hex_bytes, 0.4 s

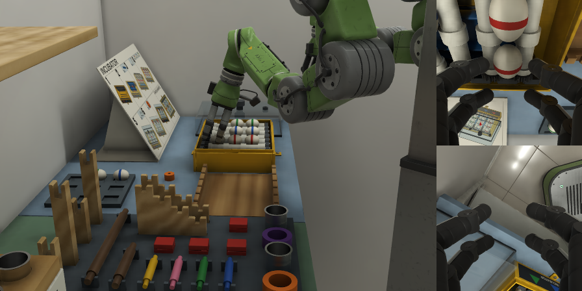R 316 375 1581, 0 100 0, 51 0 -86, 34, tips 18 -25 147, 18 25 147, -18 25 147, -18 -25 146. L -21 436 1281, -32 95 3, -8 0 -100, 38, tips 19 26 146, 18 -28 147, -18 -25 146, -18 25 147. Base. Camera 1363, -1 34 94, 100 2 0

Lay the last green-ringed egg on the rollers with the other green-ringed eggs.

800800800800800800BA78008008008008008008008008008008008004C097F8097F383F7EAB99800800800800800800800800800800800800800800800
